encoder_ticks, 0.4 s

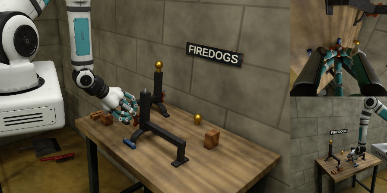R joints -51 45 134 47 -46 41, 440 265 118, 72 6 -69, 57 -61 55, 26, tips 0 -21 146, 20 -6 146, 13 17 147, -13 18 147, -20 -6 146. Torso joints 791. Base. Camera 141 -630 582, 35 86 -38, 93 -36 3
1462,2566,3578,2583,1522,2514,26,0,-21,146,20,-6,146,13,17,147,-13,18,147,-20,-6,146,791,0,0,2048

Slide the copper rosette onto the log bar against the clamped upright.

1533,2477,3626,2375,1680,2562,45,0,-32,146,30,-10,146,19,26,147,-19,26,146,-30,-10,146,791,0,0,2048
